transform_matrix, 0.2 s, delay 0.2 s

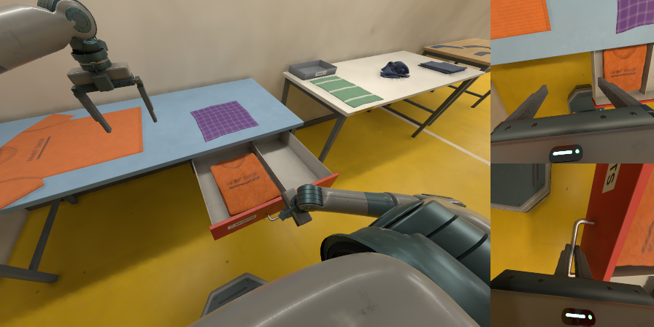R 342 -331 704, 24 -1 -97, 97 -1 24, 12. L 703 111 1097, 0 0 -100, 0 -100 0, 128. Base. Head -25 48. Camera 127 -34 1410, 60 -28 -75, -42 -91 0
right matrix: 0.008 0.970 0.244 0.342 1.000 -0.007 -0.008 -0.331 -0.006 0.244 -0.970 0.704; gripper: 0.012
left matrix: 1.000 0.000 -0.003 0.703 0.000 -1.000 0.002 0.111 -0.003 -0.002 -1.000 1.097; gripper: 0.128
base: 0.000 0.000 0.000
head: -0.436 0.839

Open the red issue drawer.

right matrix: 0.015 0.971 0.240 0.328 1.000 -0.014 -0.007 -0.331 -0.004 0.240 -0.971 0.703; gripper: 0.000
left matrix: 1.000 0.000 -0.003 0.702 0.000 -1.000 0.003 0.111 -0.003 -0.003 -1.000 1.097
